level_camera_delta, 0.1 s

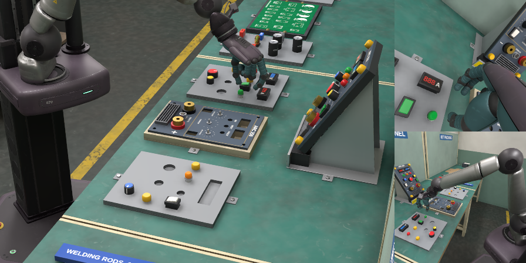R 141 796 1600, 1 100 -1, 89 -2 -46, 38, tips 14 21 124, 24 73 125, 7 74 125, -10 40 66, -21 39 59. Base. Camera 870, 0 51 86, 100 0 0

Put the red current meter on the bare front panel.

R542508528501486501501t500500500i500500500m500500500l500500500
